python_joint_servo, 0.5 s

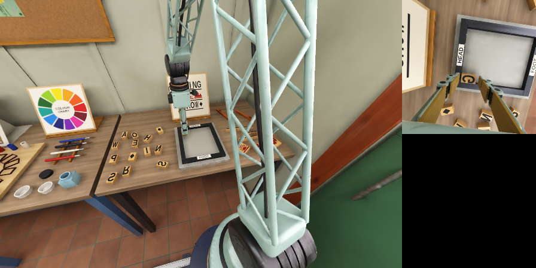R joints 4 23 121 0 37 -78, 635 -44 72, 0 0 -100, -96 29 0, 62. Torso joints 9. Base. Head -29 43. Camera 52 169 584, 64 -36 -68, -49 -87 0
arm.servo_j([0.074, 0.393, 2.110, 0.006, 0.641, -1.355])
arm.gripper.move(0.062)
torso.move(0.009)
base.move(0.000, 0.000, 0.000)
head.move(-0.514, 0.750)

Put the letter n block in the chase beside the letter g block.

arm.servo_j([-0.073, 0.352, 2.152, -0.003, 0.636, -1.095])
head.move(-0.512, 0.751)
